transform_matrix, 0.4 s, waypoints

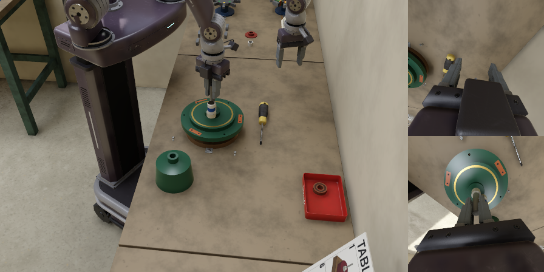R 406 -40 161, 0 0 -100, 100 -2 0, 16. L 517 270 154, 0 1 -100, 69 72 0, 64. Base. Camera 1014 -917 944, -44 60 -67, 81 59 -1
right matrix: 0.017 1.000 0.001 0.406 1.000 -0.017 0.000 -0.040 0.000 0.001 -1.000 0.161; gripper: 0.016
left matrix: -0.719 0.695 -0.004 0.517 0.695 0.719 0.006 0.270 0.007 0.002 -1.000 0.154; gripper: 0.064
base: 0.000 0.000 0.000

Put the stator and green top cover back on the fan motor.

right matrix: 0.013 1.000 -0.007 0.406 1.000 -0.013 -0.002 -0.040 -0.002 -0.007 -1.000 0.159; gripper: 0.036
left matrix: -0.718 0.696 -0.005 0.517 0.696 0.718 0.005 0.269 0.007 0.000 -1.000 0.154
